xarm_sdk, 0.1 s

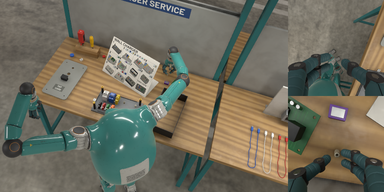R 464 -613 43, 0 0 -100, 48 87 1, 19, tips 0 -19 146, 12 18 146, -12 18 146. L 290 396 315, 0 -1 -100, 83 -56 1, 21, tips 0 19 146, 12 -19 146, -12 -18 147. Base. Camera -698 316 1737, 49 -31 -81, -43 -90 8
right.set_servo_cartesian([464.5, -613.5, 43.0, 179.6, 0.1, 151.0])
right.set_gripper_position(131)
right.move_thumb(0.0, -19.0, 145.7)
right.move_index(11.5, 17.6, 146.4)
right.move_middle(-11.5, 17.6, 146.4)
left.set_servo_cartesian([290.4, 396.0, 315.3, 179.6, 0.1, 56.0])
left.set_gripper_position(139)
left.move_thumb(0.0, 19.1, 145.5)
left.move_index(11.5, -18.7, 146.2)
left.move_middle(-11.5, -18.4, 146.8)
base.move(0.0, 0.0, 0.0)

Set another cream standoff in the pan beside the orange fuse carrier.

right.set_servo_cartesian([464.4, -615.5, 25.2, 179.7, 0.2, 151.1])
right.set_gripper_position(134)
right.move_thumb(0.0, -19.2, 145.1)
right.move_index(11.5, 18.0, 146.5)
right.move_middle(-11.5, 18.0, 146.5)
left.set_servo_cartesian([290.6, 396.1, 315.2, 179.6, 0.1, 56.0])
left.set_gripper_position(136)
left.move_thumb(0.0, 19.5, 146.3)
left.move_index(11.5, -18.9, 146.3)
left.move_middle(-11.5, -18.6, 146.4)
base.move(0.1, -0.1, 0.0)
